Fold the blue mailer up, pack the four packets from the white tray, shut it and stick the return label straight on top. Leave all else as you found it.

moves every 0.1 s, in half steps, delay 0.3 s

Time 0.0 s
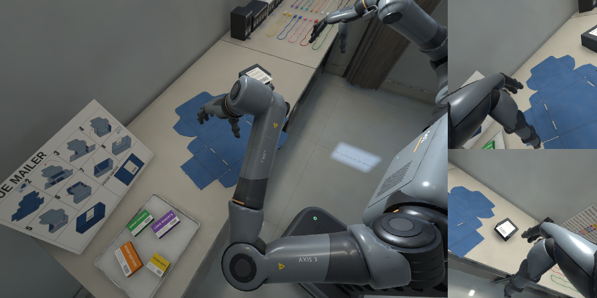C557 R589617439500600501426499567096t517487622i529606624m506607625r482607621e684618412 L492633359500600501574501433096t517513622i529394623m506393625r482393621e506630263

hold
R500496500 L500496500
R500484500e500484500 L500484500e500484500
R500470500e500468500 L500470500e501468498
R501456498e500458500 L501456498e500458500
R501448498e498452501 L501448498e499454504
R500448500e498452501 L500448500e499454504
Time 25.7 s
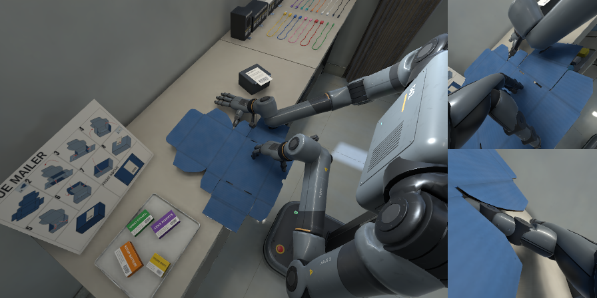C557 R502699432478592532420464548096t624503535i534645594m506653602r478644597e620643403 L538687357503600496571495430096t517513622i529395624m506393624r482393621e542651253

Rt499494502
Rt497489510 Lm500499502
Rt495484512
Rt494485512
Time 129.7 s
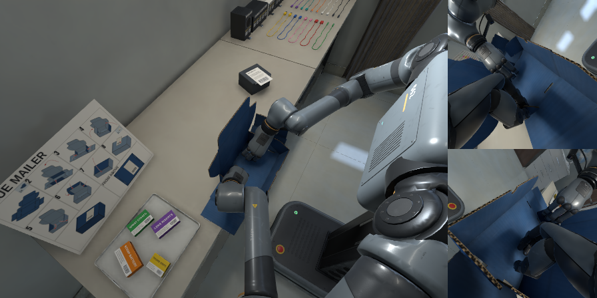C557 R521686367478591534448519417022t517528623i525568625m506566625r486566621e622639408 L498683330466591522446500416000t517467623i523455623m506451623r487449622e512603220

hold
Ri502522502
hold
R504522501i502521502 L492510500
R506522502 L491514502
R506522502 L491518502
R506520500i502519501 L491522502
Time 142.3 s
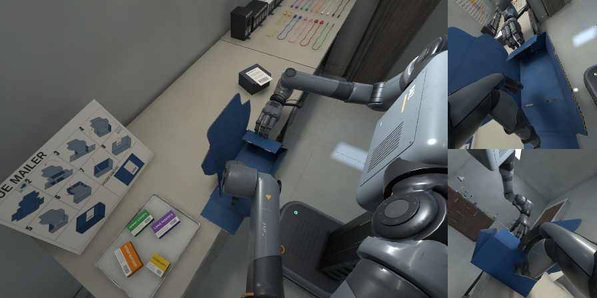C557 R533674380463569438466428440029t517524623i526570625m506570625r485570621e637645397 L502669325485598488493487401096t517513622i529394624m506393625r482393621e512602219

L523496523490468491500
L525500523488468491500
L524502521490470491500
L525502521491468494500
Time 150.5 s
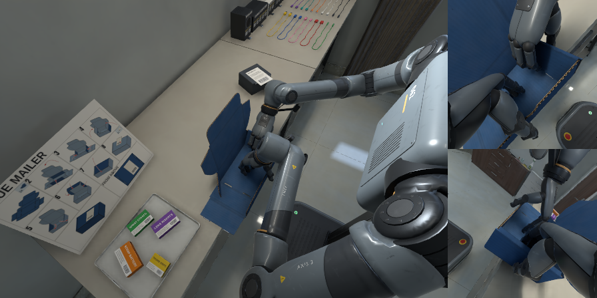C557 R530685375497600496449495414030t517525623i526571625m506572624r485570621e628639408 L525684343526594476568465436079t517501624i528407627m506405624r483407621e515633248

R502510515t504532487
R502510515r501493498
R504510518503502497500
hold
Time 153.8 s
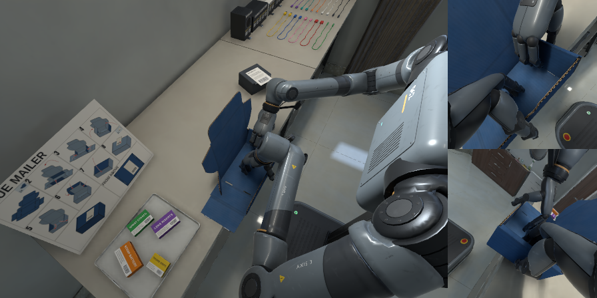C557 R532685378497600495449494414024t517532622i526572625m506573625r485571622e631637409 L526684343527593477567465435080t517501624i528405627m506405624r483407621e515633248

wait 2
R505506522500502500500 L497528487
R505504522495502505500 L497530487
R505504522493502504500 L497532487
R505502522491502504500 L497534487
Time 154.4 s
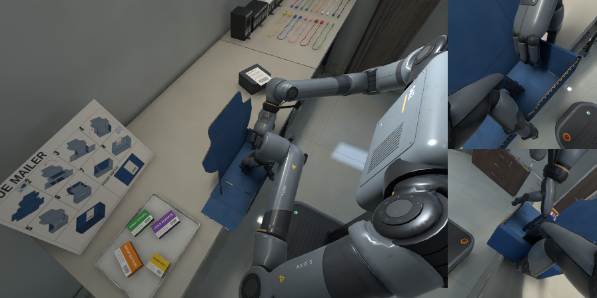C557 R532685378497600495449494414024t517532622i526573625m506573625r485571622e631637409 L526684343527593477567465435080t517501624i528405627m506405624r483407621e515633248

R503500519490502506500
R503500519492502506500 L497534487
R502498517495500503500
R502498517
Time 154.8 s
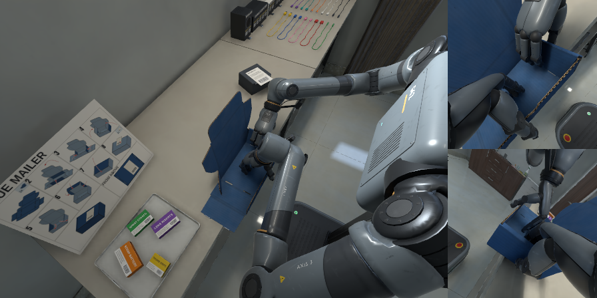C557 R532685379492599486450484415023t516534622i526573626m506574626r485573622e634638408 L526684343527594478567465434079t517502624i528406627m506406624r483407621e515633248

hold
hold
hold
R499498512t502514495i499487497m500492498r500496499
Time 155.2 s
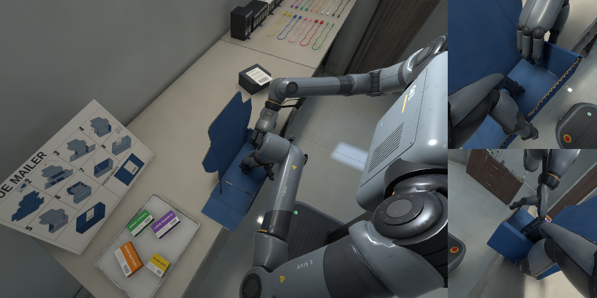C557 R532685379490598483450480415023t516534621i526573626m506574626r485573622e634638408 L526684344526594478567466434079t517502624i528406627m506406624r483407621e515633248

R498498508502502499500t500499500i500499500m500499500r500499500
R495496503i500501500m500501500r500501500
R494498500502502499500t500499500i500501500m500501500r500501500
R492500498t500500499i500501500m500501500r500502500
R491500496502500499500t500499499i500502499m500502499r500502500
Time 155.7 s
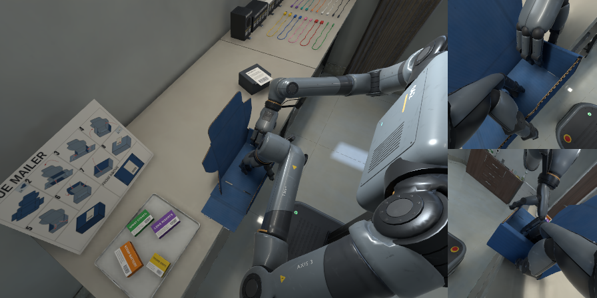C557 R532685379491598484450482416026t516532622i526575626m506575627r485574622e634638408 L526684344526594478567466435079t517502624i528406627m506406624r483407621e515633248

R490500491t500492500i500503499m500503498r500504499 L498534485
R490500491501500498500t501490501i500502499m500502498r500502499
Rt501491501i500500499r500499499
R494504498503500497500t501495501i500500499m500497499r500496499
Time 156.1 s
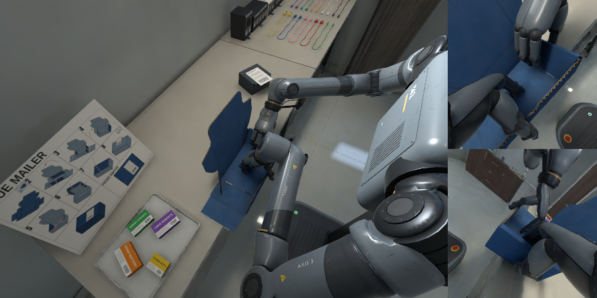C557 R532685378491599486449483416033t516527622i526577625m506578626r485576622e634638408 L526684344526594478568466435079t517502624i528406627m506406624r483407621e515633248

R496508499507500496500t501503501i500497500m500499500r500496500
R496510499510500492500t500507500i500497500m500498500r500497500
R494512500513500491500t500507499r500499500
R494512500513500491500t500506499i500497500m500498500r500498500
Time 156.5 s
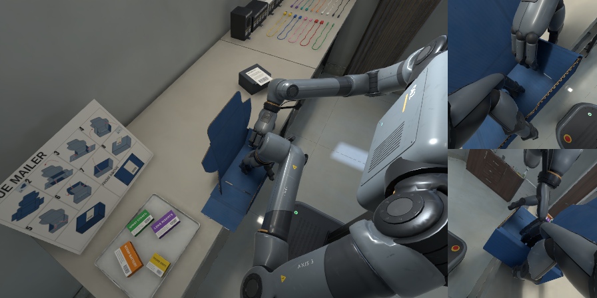C557 R531684376492599488449485415044t517518623i526578624m506578624r485576621e632639408 L526684344526594478568466435079t517502624i528406627m506406624r483407621e515633248

R494510498513502491500t500506499i500496500m500498500 L497534487
R494510498510500492500t500506499
R494512498510500494500t501508499i500496500m500498500r500498499
R494512498510500494500t501510499m500498500r500498499
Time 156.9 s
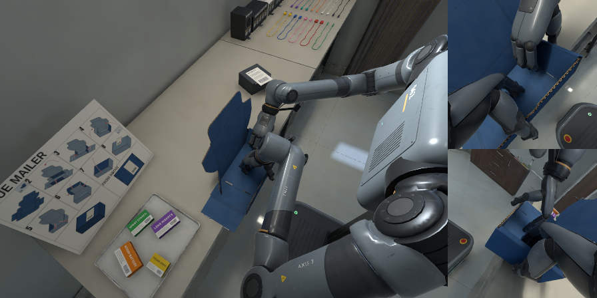C557 R531686376498600497448496415036t517523623i526575624m506576624r485574621e630638409 L526684344526594478568466435079t517502624i528406627m506406624r483407621e515633248

R494510498i500496500m500498500
Rt501507499i500498500r500500501
Rt500504499i500499500
Rt500503500i500501500m500501500
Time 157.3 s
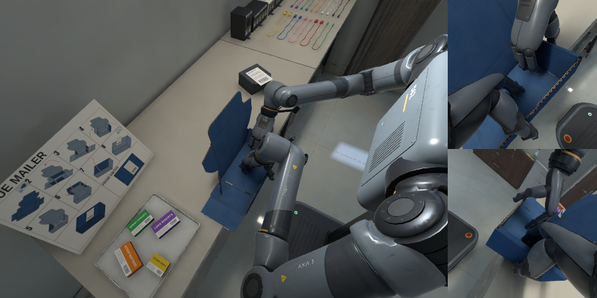C557 R531687376502600504448505415033t517524623i526573624m506574624r485572620e627638409 L526684344526594478568466435079t517502624i528406627m506406624r483407621e515633248

Rt500505499i500499500r500498500
R497504503t502517496i500493498m500497499r500497499
Ri499492498m500496499
R497502505t502518495i499491498m500495499r500496499
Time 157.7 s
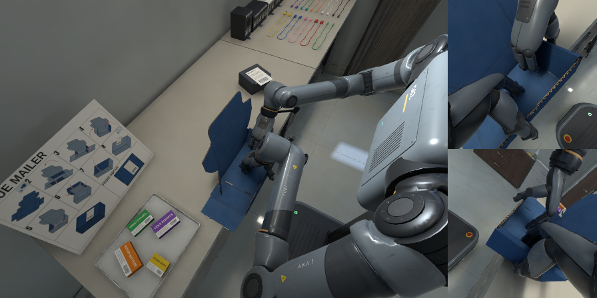C557 R531687376502600505448505415034t517523623i526573625m506574624r485572621e627638409 L526684344526594478568466435079t517502624i528406627m506406624r483407621e515633248

R497500503t502517495i499490498m500495499
R499498504t502517495i499489498m500495499
R498498506t502518495i499489498m500494499r500496499
R498498506t502518495i499488498r500496499
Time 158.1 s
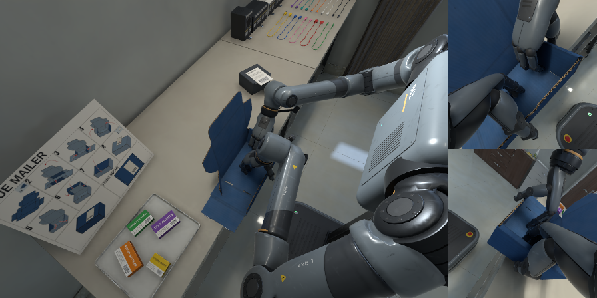C557 R532688377502600505448505415026t517529622i526571624m506572624r485571621e627638409 L526684344526594478568466435079t517502624i528406627m506406624r483407621e515633248

R498496508t503518494i499487497m500493498r500496499
R500496508t503519494i499485496m500491498
R500496508t503520493i499484495m500491497r500495499
Rt503520493i499483495m500490497
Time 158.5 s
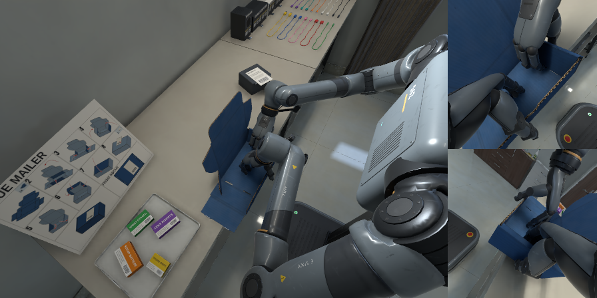C557 R532688378502600504448505415023t517532622i526571625m506572624r485570621e628638410 L526684344526594478568466435079t517502624i528406627m506406625r483407621e515633248

Rt503521493i499482495m500489497
hold
Rt503523491i499481494m500488496r500494499
Rt504524490i498480494
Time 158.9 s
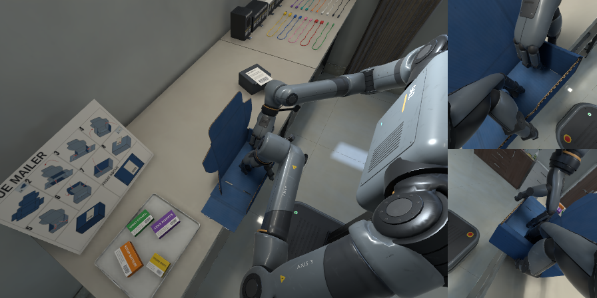C557 R532688378502600504448505414021t517533622i526570624m506571625r485570621e628637410 L525684344526594478567466435079t517502624i528406627m506406624r483407621e515633248

hold
Rt504526489i498479493m500487495r500494498
hold
Rt505528488i498478493m500487495r500494498
hold
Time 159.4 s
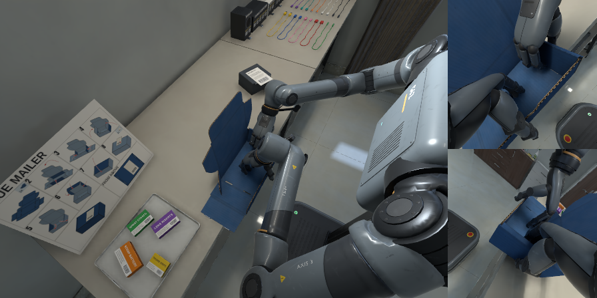C557 R532687378502600504448505414019t517534622i526569624m506570625r485569621e628637410 L525684344526594478567466435079t517502624i528406627m506406624r483407621e515633248

Rt505530487i498477493m500486495
R500496508t505531486i498476492r500494499
R501496511
R503496513
R504496516t505529486m500485494r500493498
hold
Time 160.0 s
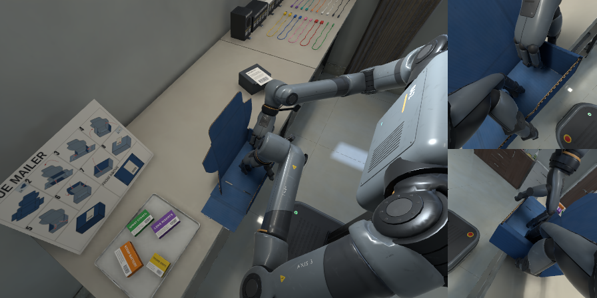C557 R532687379502600504448504414018t517535622i526569625m506570625r485569621e629637410 L525684344526594478567466435079t517502624i528406627m506406624r483407621e515633248

Rt505530484i498477492m500486495r500494498
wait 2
R503494513
R502494515
R504494518
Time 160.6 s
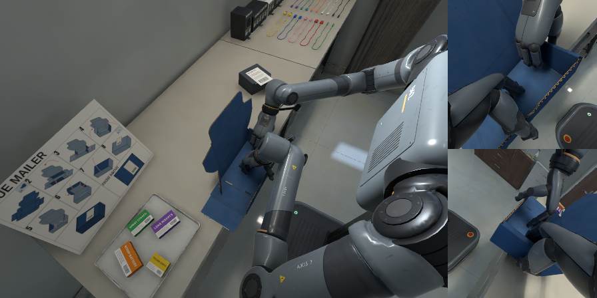C557 R533687379502600503449504414017t517537622i526570625m506571625r485570621e629637410 L526684344526594478567466434079t517502624i528406627m506406624r483407621e515633248

Rr500494499
hold
hold
hold
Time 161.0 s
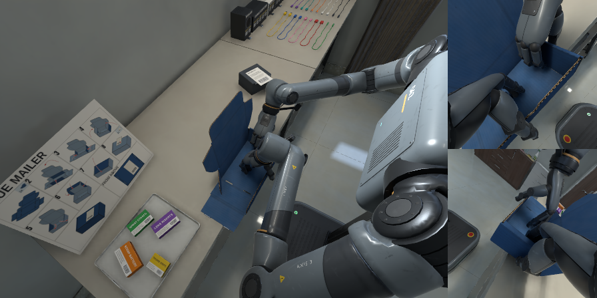C557 R533687379502600503449504414017t517538622i526571625m506571625r485570621e630637410 L526684344527594478567466434079t517502624i528406627m506406624r483407621e515633248

L495534480
L495536480
R502494517 L493536478
L492538475
R503494519 L490538475
hold
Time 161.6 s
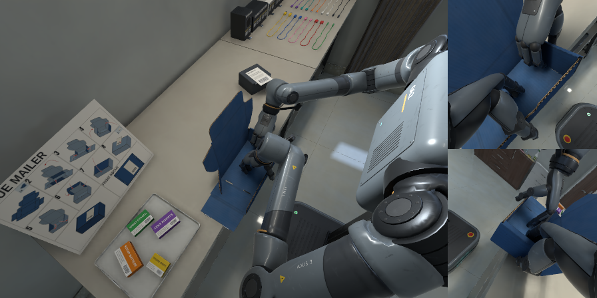C557 R533687379502600503449504414017t517538622i526571625m506571625r485570621e630637410 L526684344527594478567466434079t517502624i528406627m506406624r483407621e515633248

R503494519 L492540477
R505492522
hold
hold
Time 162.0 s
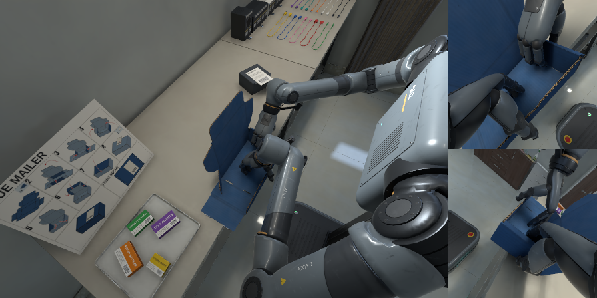C557 R534687380502600503449503414016t517539621i526572625m506572625r485571622e630637410 L525684343526594479567466433079t518502624i528405627m506406624r483407621e515633247

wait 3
R498492514508502494500 L495538480
R497490512515502489500
R496490509517502490500 L494538482
R496490509517500490500 L496538482
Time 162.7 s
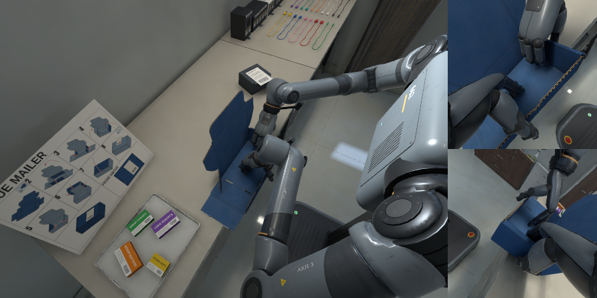C557 R534687380502600503449504414016t517539621i526572625m506572626r485571622e630636411 L525684343526594479566467433079t518502624i528405627m506406624r483407621e515633246

R494488507515500489500
R494488507515502489500
R495488505517502490500 L498538485
R493488504517500490500
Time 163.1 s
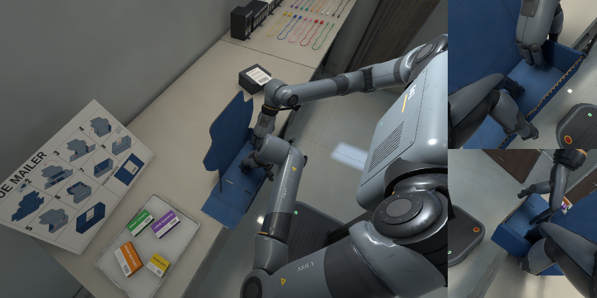C557 R534687380508599513449515415017t517539621i526572625m506572626r485570621e626636411 L525684343526594479567467434079t518502624i528405627m506406624r483407621e515633247

R495488505
hold
hold
R496490507507502496500 L498540483
